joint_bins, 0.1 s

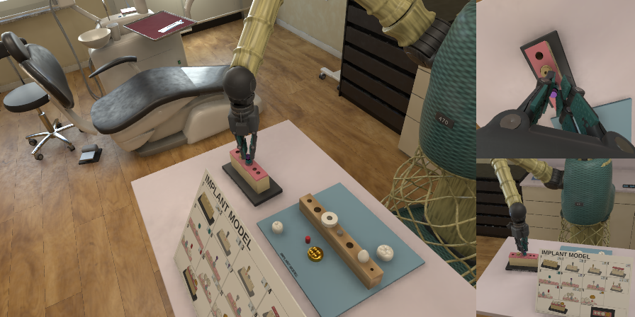R joints 138 29 30 105 -50 -57 162, 734 -204 123, 0 0 -100, -86 51 0, 13. Torso joints 585. Base. Camera 982 545 794, -20 -72 -66, -92 37 -12

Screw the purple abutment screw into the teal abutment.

130 126 126 128 131 129 127 9 127 128 128 128
